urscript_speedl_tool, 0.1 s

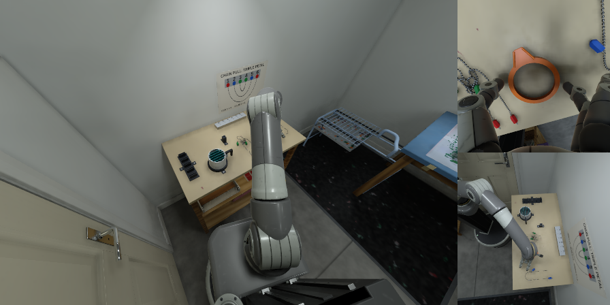R 246 743 761, 0 100 0, 99 0 11, 120, tips 0 -72 176, 30 125 157, 0 71 178, -30 125 157. Camera 777, 0 77 64, 100 0 0

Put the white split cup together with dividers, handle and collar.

speedl(in_tool([0.005, -0.003, 0.032, 0.00, 0.00, 0.00]), a=5)
rq_move(63)
set_thumb([0.000, 0.013, 0.000])
set_index([0.000, 0.000, 0.000])
set_middle([0.000, 0.000, 0.000])
set_ring([0.000, 0.000, 0.000])
